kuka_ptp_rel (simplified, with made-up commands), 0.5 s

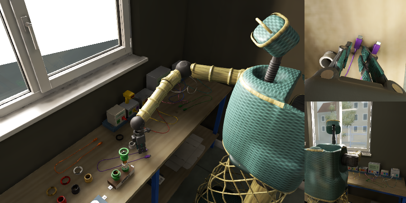R joints 89 -11 66 81 -85 -70 -150, 590 334 33, -4 -7 -100, -88 48 0, 30. Torso joints 783. Camera -107 1064 1162, 51 -62 -59, -77 -64 1

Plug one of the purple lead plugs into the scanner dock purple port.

PTP_REL {A1 -0.77, A2 -0.43, A3 -0.99, A4 -0.92, A5 -0.22, A6 0.88, A7 -0.32}
